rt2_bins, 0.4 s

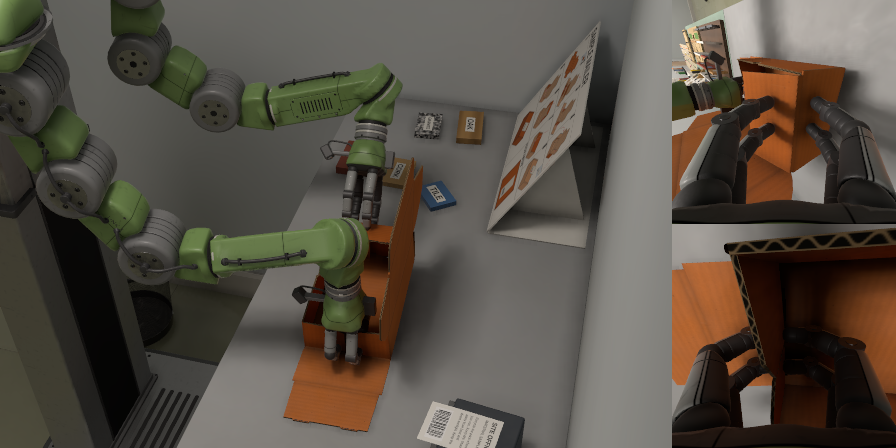R 528 -113 6, 4 0 -100, -4 100 0, 0, tips 19 -9 129, 18 6 130, -18 6 125, -18 -10 128. L 491 96 123, 5 -73 -68, -3 68 -73, 41, tips 19 38 152, 18 -19 150, -18 -19 150, -18 37 152. Base. Camera 875 -1180 1253, -24 72 -65, 96 28 -4

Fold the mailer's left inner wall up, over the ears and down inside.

0 128 128 128 128 128 128 255 128 128 128 128 128 128 128 128 128 128 128 128 128 131 123 127 128 127 172 128 128 129 128 131 128 128 131 128 128 137 130 128 128 128
